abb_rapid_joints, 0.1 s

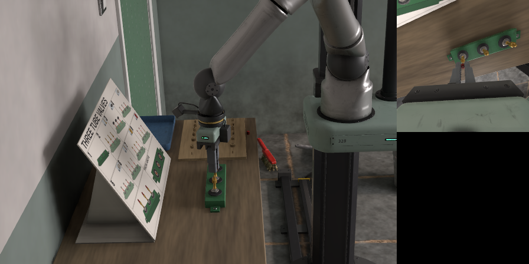R joints 22 35 -37 111 30 44 28, 340 -376 103, 0 0 -100, -97 24 0, 8. Torso joints 521. Base. Camera 1824 -294 893, -90 -7 -42, -5 100 -6
MoveAbsJ [22.4,35.5,-36.8,110.5,30.0,43.8,27.6], vmax, fine, tool0;
g_MoveTo 8.1;
Set_torso [520.8];
Set_base [0.0,0.0,0.0];

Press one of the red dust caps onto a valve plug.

MoveAbsJ [22.5,35.4,-36.8,110.6,30.1,43.7,27.5], vmax, fine, tool0;
g_MoveTo 0.3;
Set_base [0.1,0.0,0.0];
